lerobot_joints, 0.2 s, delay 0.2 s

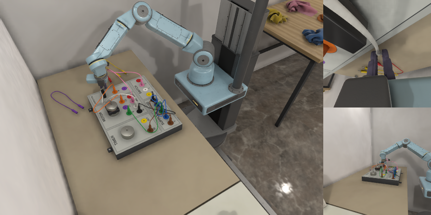R joints 39 53 49 87 -75 80 -62, 616 -138 41, -6 -17 -98, 90 -44 2, 11. Torso joints 427. Base. Camera 796 850 918, -32 -59 -74, -87 49 -2
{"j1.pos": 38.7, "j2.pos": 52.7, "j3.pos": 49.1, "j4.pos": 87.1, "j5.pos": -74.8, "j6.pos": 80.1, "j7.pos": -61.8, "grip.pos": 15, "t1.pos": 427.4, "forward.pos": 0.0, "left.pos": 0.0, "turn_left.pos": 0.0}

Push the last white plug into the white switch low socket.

{"j1.pos": 42.1, "j2.pos": 49.4, "j3.pos": 52.4, "j4.pos": 84.6, "j5.pos": -69.7, "j6.pos": 84.0, "j7.pos": -58.0, "grip.pos": 0, "t1.pos": 427.6, "forward.pos": 0.0, "left.pos": 0.0, "turn_left.pos": 0.0}
